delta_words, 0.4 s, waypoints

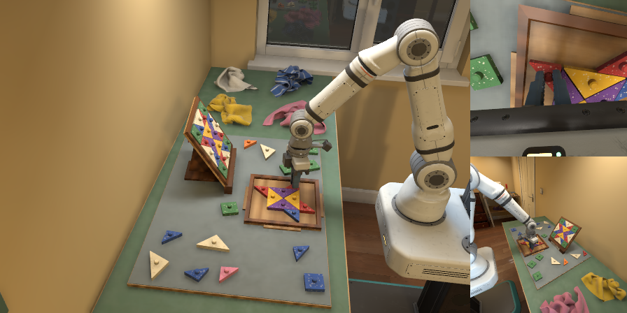R 209 881 1092, 0 100 0, 14 0 -99, 12. Base. Camera 925, 1 58 81, 100 -2 0

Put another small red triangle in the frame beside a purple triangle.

R right 0 tipaway 0 open 14
